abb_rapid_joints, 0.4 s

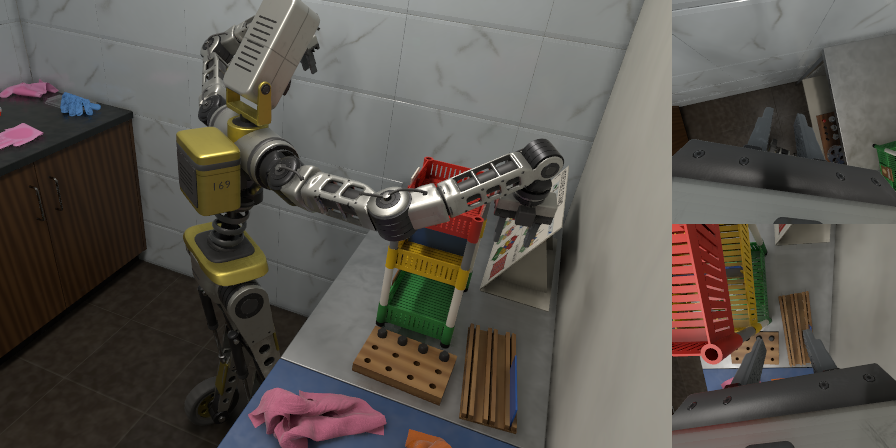R joints 132 77 -104 56 -85 112 -65, 374 -600 346, 16 16 -97, 72 -70 0, 52. L joints 135 65 -90 104 100 -108 -130, 407 331 443, 41 8 -91, 18 -98 0, 30. Torso joints 472. Base. Camera -499 -1185 936, 49 70 -52, 84 -53 9
T_ROB_R: MoveAbsJ [132.4,77.5,-104.1,56.1,-85.2,112.3,-64.6], vmax, fine, tool0;
T_ROB_R: g_MoveTo 51.7;
T_ROB_L: MoveAbsJ [134.9,64.7,-90.4,104.2,99.7,-108.0,-130.4], vmax, fine, tool0;
T_ROB_L: g_MoveTo 29.6;
Set_torso [472.2];
Set_base [0.0,0.0,0.0];

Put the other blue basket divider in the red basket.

T_ROB_R: MoveAbsJ [128.8,79.9,-114.6,52.3,-88.8,103.5,-71.8], vmax, fine, tool0;
T_ROB_L: MoveAbsJ [134.9,64.7,-90.4,104.1,99.7,-108.1,-130.4], vmax, fine, tool0;
